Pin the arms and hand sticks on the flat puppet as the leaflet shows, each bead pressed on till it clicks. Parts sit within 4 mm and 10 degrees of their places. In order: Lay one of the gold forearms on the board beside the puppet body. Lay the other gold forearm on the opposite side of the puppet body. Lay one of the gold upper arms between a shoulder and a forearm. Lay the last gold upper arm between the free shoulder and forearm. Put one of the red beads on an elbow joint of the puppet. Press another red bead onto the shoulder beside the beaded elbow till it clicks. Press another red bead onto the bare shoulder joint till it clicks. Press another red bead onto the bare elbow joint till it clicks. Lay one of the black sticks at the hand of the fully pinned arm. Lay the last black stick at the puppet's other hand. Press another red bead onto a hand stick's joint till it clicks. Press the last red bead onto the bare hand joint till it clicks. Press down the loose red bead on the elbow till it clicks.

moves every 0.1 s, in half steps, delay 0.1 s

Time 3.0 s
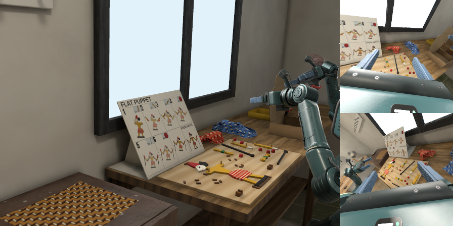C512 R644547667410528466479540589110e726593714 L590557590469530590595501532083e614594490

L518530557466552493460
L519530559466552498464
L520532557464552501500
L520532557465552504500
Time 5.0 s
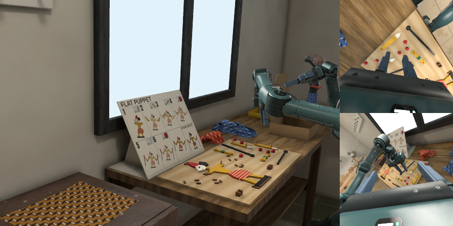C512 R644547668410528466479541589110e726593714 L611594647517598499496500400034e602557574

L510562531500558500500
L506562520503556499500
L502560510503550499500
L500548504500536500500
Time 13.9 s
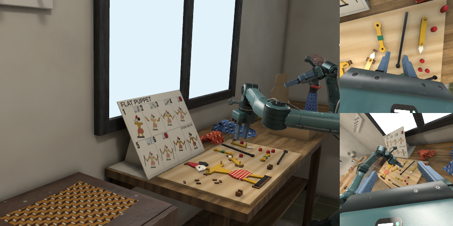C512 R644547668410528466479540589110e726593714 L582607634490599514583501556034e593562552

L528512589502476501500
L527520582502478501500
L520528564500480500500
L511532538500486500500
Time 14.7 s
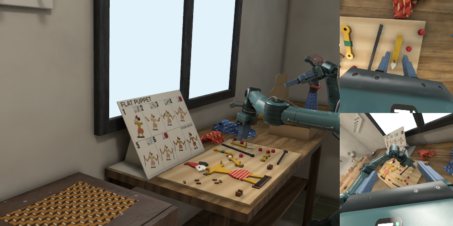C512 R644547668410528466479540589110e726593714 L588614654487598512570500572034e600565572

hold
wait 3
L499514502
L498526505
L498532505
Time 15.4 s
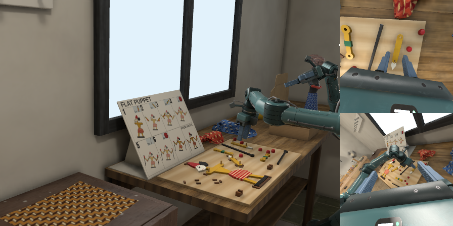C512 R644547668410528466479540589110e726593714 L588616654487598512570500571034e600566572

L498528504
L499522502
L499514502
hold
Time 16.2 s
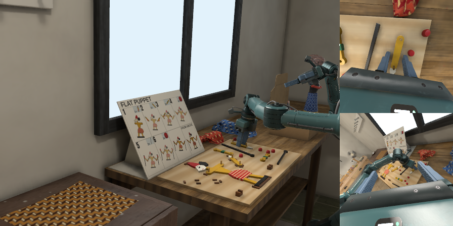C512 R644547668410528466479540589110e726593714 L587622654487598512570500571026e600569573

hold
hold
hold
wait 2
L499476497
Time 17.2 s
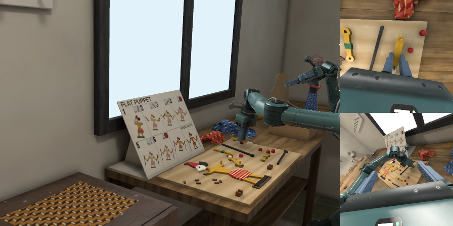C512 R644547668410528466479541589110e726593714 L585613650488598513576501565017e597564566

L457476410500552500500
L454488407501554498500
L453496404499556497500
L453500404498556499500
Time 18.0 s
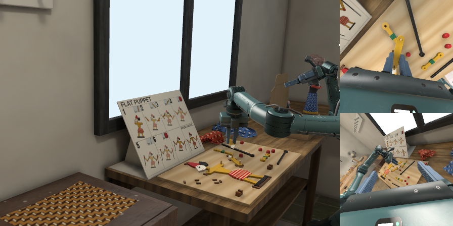C512 R644547668410528466479541589110e726593714 L567608614501598518600500497017e591566533

L451500404498554499500
L452500402497554501500
L454500403499556502500
L454500403500556500500
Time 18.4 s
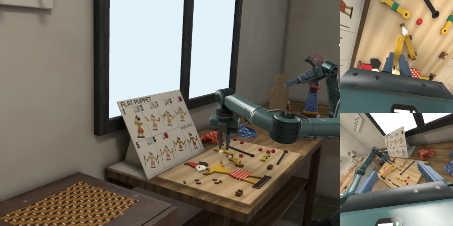C512 R644547668410528466479541589110e726593714 L556608590508598516589500454017e593567519

L451500404500556500500
L449500403500556500500
L449502403500554500500
L452506402499554502500
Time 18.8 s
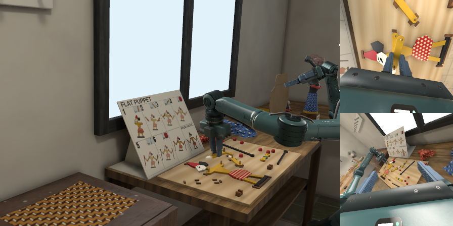C512 R644547668410528466479541589110e726593714 L547608572513598512567500426017e595566515

L453512404499554502500
L454524411499552502500
L461536426500548500500
L475544449500538500500
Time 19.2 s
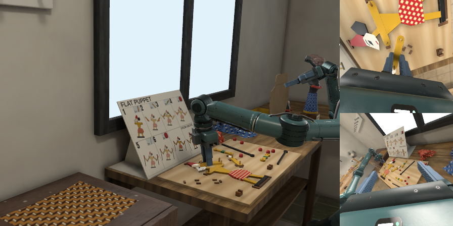C512 R644547668410528466479540589110e726593714 L537611552517598507535501406017e595566514

L488542473499526502500
L495526491499514502500
L499510497
hold
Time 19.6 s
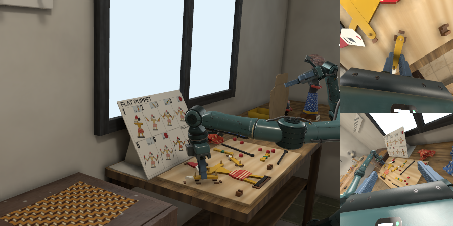C512 R644547668410528466479540589110e726593714 L534619544517598503515500401017e594569515

hold
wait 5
L504504502499500502500
L508510501
L506514501499500502500
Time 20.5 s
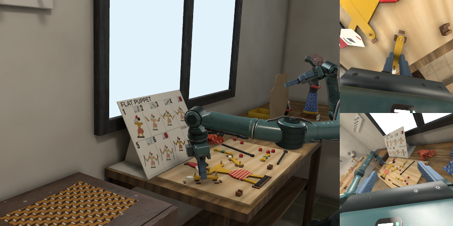C512 R644547668410528466479541589110e726593714 L534619545517599503515500401017e595569515

L503512499
L502512501
L500510500
L500506500
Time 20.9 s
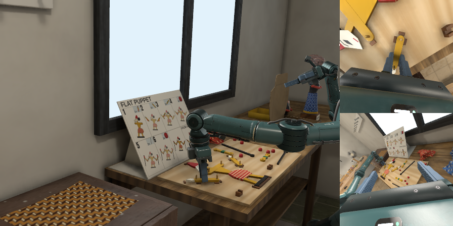C512 R644547668410528466479541589110e726593714 L535621545516599502515500401017e595570513

hold
hold
L500502500500500500513
hold
hold
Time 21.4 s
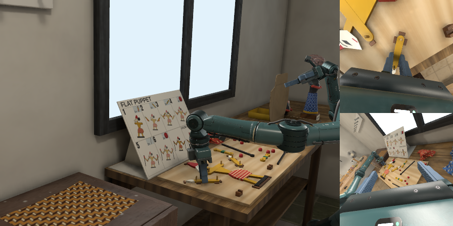C512 R644547668410528466479541589110e726593714 L535622545516599502515500401023e595571513

hold
L500486500
L501466503e504478495
L511446514501496498504
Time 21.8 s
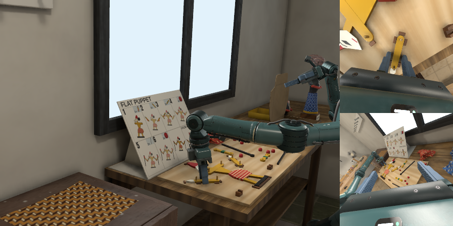C512 R644547668410528466479541589110e726593714 L535621545516599503515500401030e595569513

L531438529501488492500
L549444546502480486500
L564458562503476484500
L573476572506474483500
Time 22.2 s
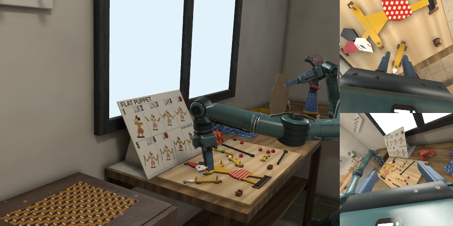C512 R644547668410528466479541589110e726593714 L543609552522597506525500403034e596565512

L578490575506472483500
L579496577506472483500
L579498577508472482500
L579498577510472483500
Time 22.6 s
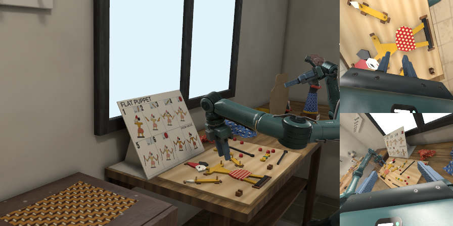C512 R644547668410528466479541589110e726593714 L557606566530594513541500409034e596567510

L579500577510472483500
L581500578512472483500
L579500577512472483500e504510491
L579498577512472483500
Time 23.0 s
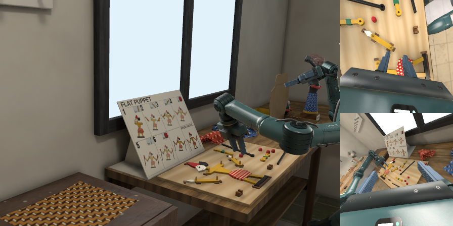C512 R644547668410528466479541589110e726593714 L573606583537589527558500419034e597571508

L578498579513472486500
L579502577515470487500
L577504576515472487500
L573510572514472489500
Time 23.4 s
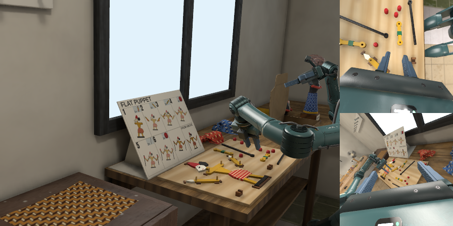C512 R644547668410528466479541589110e726593714 L590606599539582542574500432034e598573507

L566520567514474489500
L553528552513478491500
L534534533511486496500
L517528516505492498500e503510493
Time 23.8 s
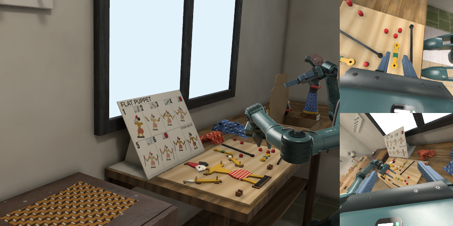C512 R644547668410528466479541589110e726593714 L604610613536575556585499447034e598578508

L505516504
hold
hold
L500500500
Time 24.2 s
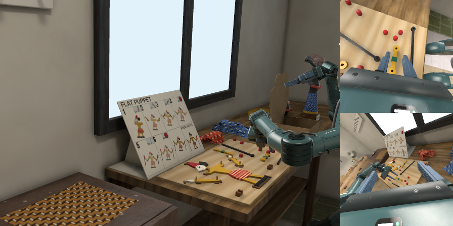C512 R644547668410528466479541589110e726593714 L606613615534573559587500450034e598579508

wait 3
L501514503502500501500
L503528508
L503532508
L502528505
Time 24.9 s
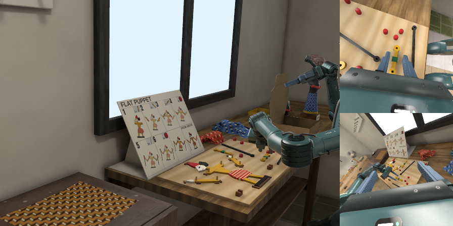C512 R644547668410528466479540589110e726593714 L606617616534573560587500450034e598581508

L499520502
L500514500
L500508500
hold
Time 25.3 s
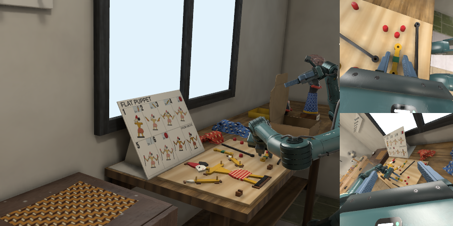C512 R644547668410528466479541589110e726593714 L606621616534573560587500450034e599583509

hold
L500500500501500503466
hold
L500500500500500500500
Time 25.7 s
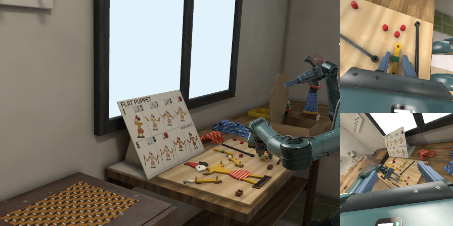C512 R644547668410528466479541589110e726593714 L606621616533573560587502450024e599583508

hold
hold
hold
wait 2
L497478497
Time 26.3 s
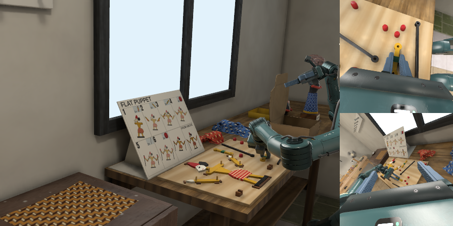C512 R644547668410528466479541589110e726593714 L606621616534573560587501450017e599583509

L493456492500498500500
L479444479500490500500
L461444465500484500500
L441456447500478500500
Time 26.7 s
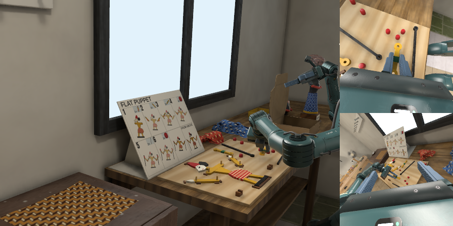C512 R644547668410528466479541589110e726593714 L602611612530573562590501456017e600578504

L430472436500474500500
L426488431500472500500
L425496429498472499500
L423498428498472499500e533484451
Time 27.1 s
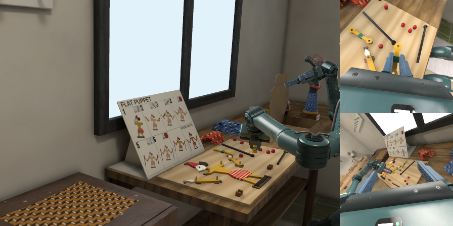C512 R644547668410528466479541589110e726593714 L586607597517573567597501474017e606575492

L422500430500472500500e533486456
L422500430500472500500e530490463
L423502428500472500500e527494468
L423500428500472500500e522492475
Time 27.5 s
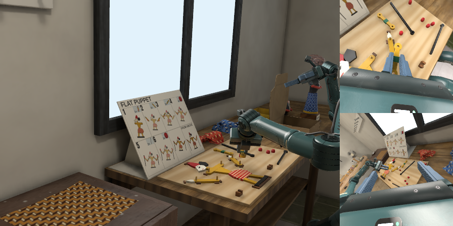C512 R644547668410528466479541589110e726594713 L570607582504573569600500494017e613573484

L421500427500472500500
L421502427500472500500
L425508429500472500500
L427512432500474500500
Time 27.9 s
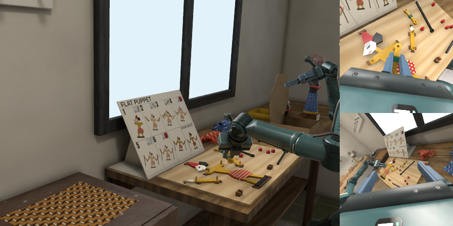C512 R644547668410528466479541589110e726593714 L554607566490572568599500515017e617572480

L433520439500476500500
L453528457498482499500
L472530474498488499500
L487518490499494502500
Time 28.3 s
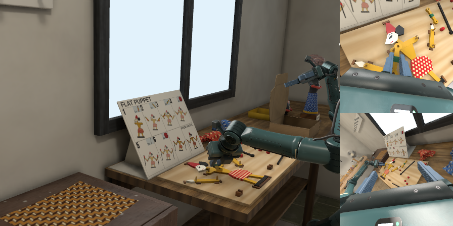C512 R644547668410528466479541589110e726593714 L543612557481573566596499528017e617573479

L497508497
L502500501500498500500
hold
L500500500500500500500
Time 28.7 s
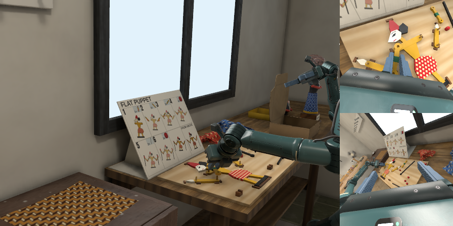C512 R644547668410528466479541589110e726593714 L543613556480573566596500529017e618573479

L500500500
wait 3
L498506504500502500500
L498510505499502502500
L498514504
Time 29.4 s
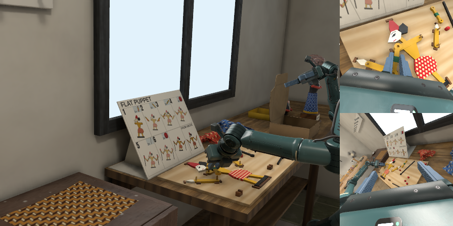C512 R644547668410528466479541589110e726593714 L543614557480573566596500528017e617573480

L499512502
L500516500
L500518500
L500516500
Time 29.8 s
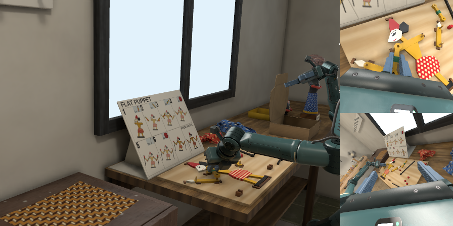C512 R644547668410528466479541589110e726593714 L543617557480573566596501528017e617574480

L500512500
L500508500
hold
hold
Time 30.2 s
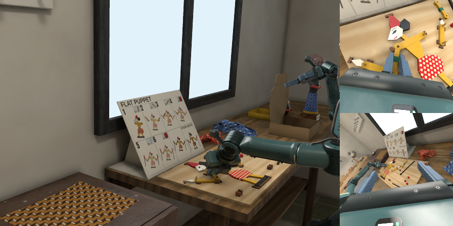C512 R644547668410528466479540589110e726593714 L543619557480573566596501528017e617574480

L500502500500500500513
hold
hold
hold
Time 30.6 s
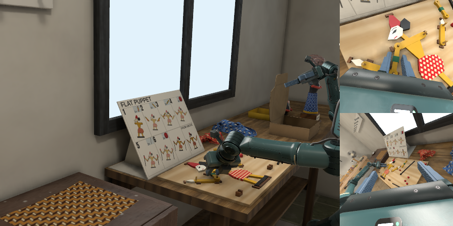C512 R644547668410528466479541589110e726593714 L543620557480573566596501528030e617575480

L499486502
L500466504
L506450520500496500504
L513444543502490501500
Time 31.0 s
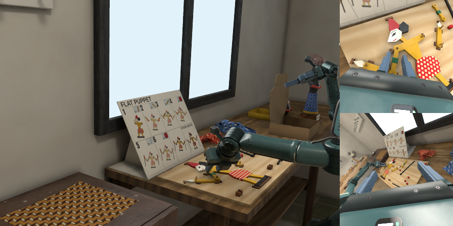C512 R644547668410528466479541589110e726593714 L543613559479573566596501529032e617573480

L520452568502484501500
L525466586500478500500e478488521
L528482598501476498500
L527490600503476499500
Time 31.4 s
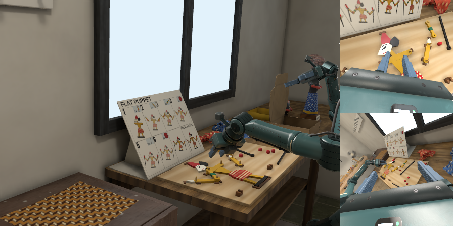C512 R644547668410528466479540589110e726593714 L548606576470572562590501543034e613571484

L528498598503476499500
L529500596502476501500
L530500599502476501500
L528500598502476501500
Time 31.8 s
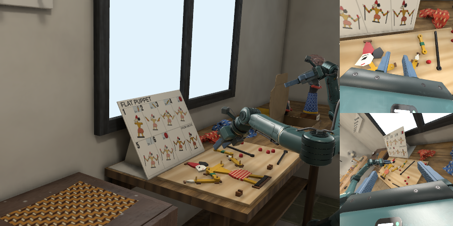C512 R644547668410528466479540589110e726593714 L553606594461571558583501556034e606572492

L528502598502476501500e454500587
L528504598502476501500e458504597
L528510594500476500500e465510603
L525522586501478498500e475518600
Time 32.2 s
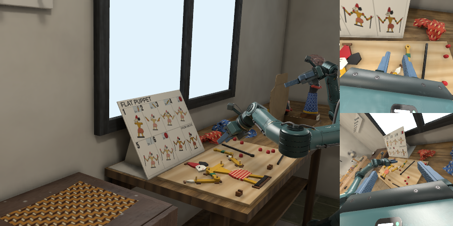C512 R644547668410528466479541589110e726593714 L559606615451571551572500569034e597573510

L518530567502482501500e485516583
L512534542502486501500e493518554
L506528520
L502516505
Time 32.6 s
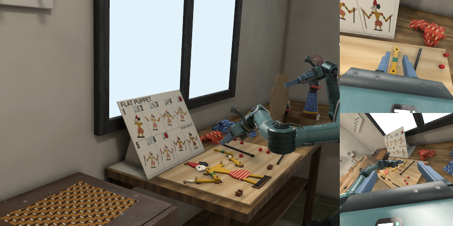C512 R644547668410528466479541589110e726593714 L563612628445570545563500577034e593577527

L502504501500500500500
hold
hold
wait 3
L495512502
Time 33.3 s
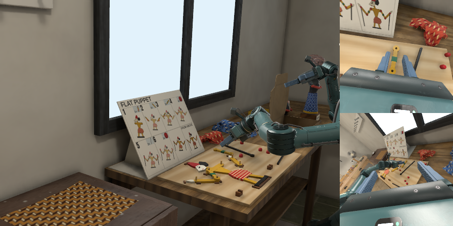C512 R644547668410528466479541589110e726593714 L563613628445570545563500578034e593578528

L491526505
L493532506499498502500
L497526503
L498520499
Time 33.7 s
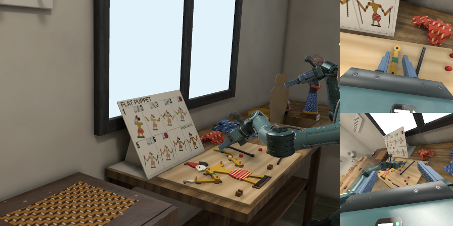C512 R644547668410528466479541589110e726593714 L562618629444570544562501578034e593580529

L498514499
hold
hold
L502500501500500500466
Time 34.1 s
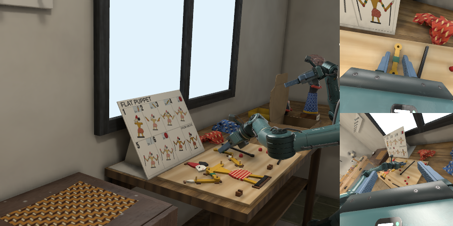C512 R644547668410528466479541589110e726593714 L561621629444570544562501578034e593582529

hold
L500500500
hold
hold
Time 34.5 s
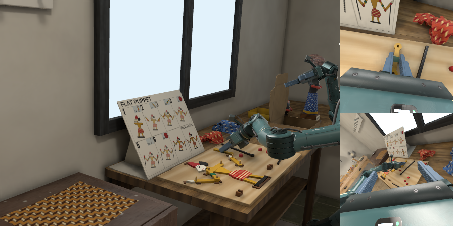C512 R644547668410528466479541589110e726593714 L561621629444570544562501578017e593582529

hold
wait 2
L501478498
L501456494
L501446478500488500500
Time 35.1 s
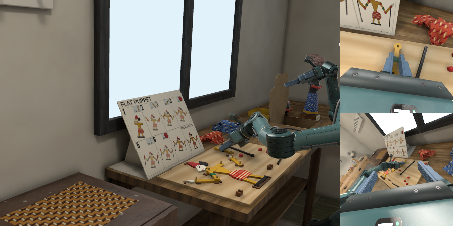C512 R644547668410528466479541589110e726593714 L561616628444570544562501578017e593580529

L499450462500476500500
L500460447500468500500
L501474439500466500500
L502484433500464500500e502488477
